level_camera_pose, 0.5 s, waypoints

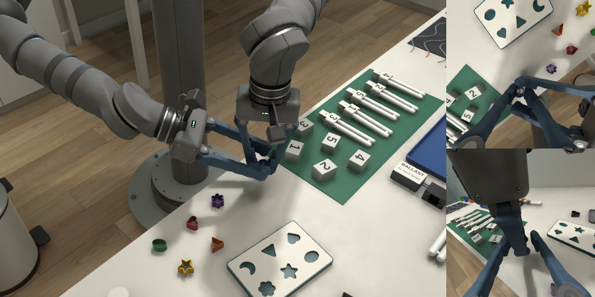R 70 543 528, 93 36 -11, -13 1 -99, 46. L 73 554 528, 0 100 0, -99 0 13, 16. Camera 1395, 0 70 72, 100 0 0
R518636382593536489487501401046 L518638382500600500401500513016

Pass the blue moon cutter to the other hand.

R518636382593536489487501401018 L518638382500600500401500513056
